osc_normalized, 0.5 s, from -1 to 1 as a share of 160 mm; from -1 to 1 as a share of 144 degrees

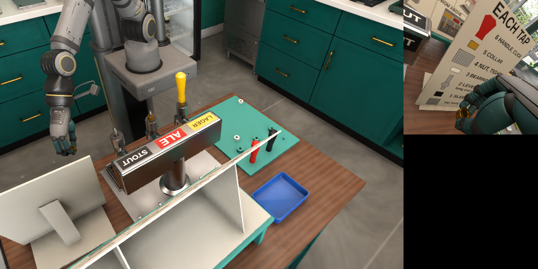R 375 -405 200, 0 0 -100, 73 -69 -1, 12, tips 12 24 105, 21 49 106, 6 49 105. Base. Camera 968 -458 747, -54 46 -71, 63 77 2

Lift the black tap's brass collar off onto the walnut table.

[-0.098, -0.239, -0.630, -0.002, -0.002, -0.077, 1.00, 0.006, 0.005, 0.001, -0.001, -0.007, -0.004, -0.005, -0.001, -0.006, 0.000, 0.000, 0.000]
